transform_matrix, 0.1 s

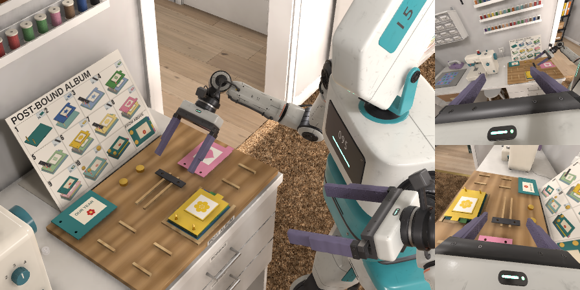R 461 -383 83, 62 53 -58, 65 -76 0, 112. L 296 230 481, 66 -66 -37, -72 -69 -6, 128. Base. Camera 609 899 1279, -15 -73 -66, -98 21 -1
right matrix: 0.442 0.645 0.623 0.461 0.374 -0.764 0.525 -0.383 0.815 0.001 -0.580 0.083; gripper: 0.112
left matrix: 0.216 -0.722 0.657 0.296 -0.303 -0.689 -0.658 0.230 0.928 -0.057 -0.368 0.481; gripper: 0.128
base: 0.000 0.000 0.000

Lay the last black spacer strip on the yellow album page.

right matrix: 0.443 0.645 0.623 0.464 0.374 -0.764 0.525 -0.380 0.815 0.001 -0.580 0.079
